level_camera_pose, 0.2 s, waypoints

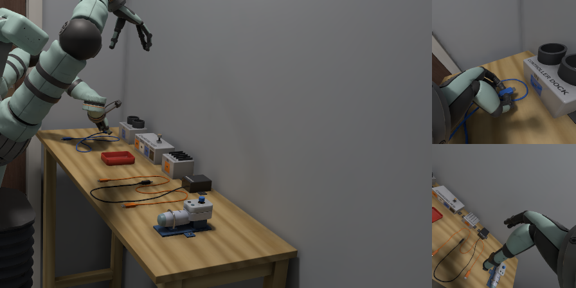R -224 186 1571, 0 100 0, 87 0 49, 81, tips 13 -10 103, 18 89 104, 3 90 105. L -360 584 2068, 43 85 30, 58 -1 -81, 2, tips 15 -29 90, 15 -50 91, 6 -37 53. Base. Camera 614, 3 27 96, 100 -9 0
R444546643500600500587500549081t500500500i500500500m500500500 L410646767543585530558499419002t500500500i500500500m500500500 B500500500

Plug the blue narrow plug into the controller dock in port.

R444547643 L410647767543585530558499419000t501489494i502512494
